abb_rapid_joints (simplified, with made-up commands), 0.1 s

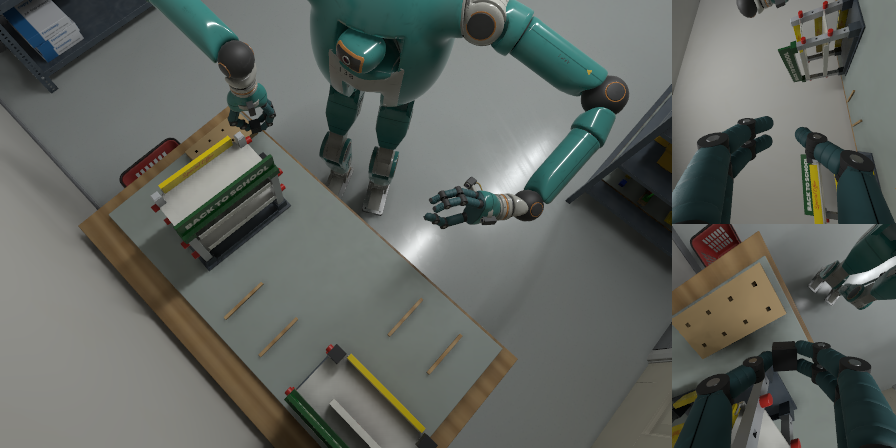R joints 114 78 -97 127 -75 74 119, 366 -214 119, 0 0 -100, -62 78 0, 21, tips 0 -18 145, 12 19 147, -12 19 147. L joints 28 82 -36 101 -155 -49 -144, 483 257 197, 44 -86 24, 34 -9 -94, 24, tips 0 21 146, 12 -20 147, -12 -20 147. Torso joints 473. Base. Camera 889 156 1092, -33 -9 -94, -31 95 1
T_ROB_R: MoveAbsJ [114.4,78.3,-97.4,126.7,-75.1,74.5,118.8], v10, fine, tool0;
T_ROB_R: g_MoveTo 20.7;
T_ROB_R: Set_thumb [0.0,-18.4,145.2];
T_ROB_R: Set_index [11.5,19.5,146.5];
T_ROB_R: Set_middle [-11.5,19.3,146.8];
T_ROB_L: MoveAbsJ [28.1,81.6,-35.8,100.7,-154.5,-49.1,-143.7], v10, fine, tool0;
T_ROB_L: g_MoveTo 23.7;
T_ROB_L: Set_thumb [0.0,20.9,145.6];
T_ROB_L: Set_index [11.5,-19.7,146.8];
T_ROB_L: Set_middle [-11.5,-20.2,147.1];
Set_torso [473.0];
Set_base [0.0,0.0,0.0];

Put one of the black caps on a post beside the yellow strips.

T_ROB_R: MoveAbsJ [119.1,78.1,-92.6,122.0,-67.6,81.9,110.1], v400, fine, tool0;
T_ROB_R: g_MoveTo 5.9;
T_ROB_R: Set_thumb [0.0,-4.1,139.4];
T_ROB_R: Set_index [11.5,7.7,142.6];
T_ROB_R: Set_middle [-11.5,6.6,142.8];
T_ROB_L: Set_thumb [0.0,21.3,145.6];
T_ROB_L: Set_index [11.5,-19.5,147.1];
T_ROB_L: Set_middle [-11.5,-19.8,147.2];
Set_base [0.1,0.0,0.0];
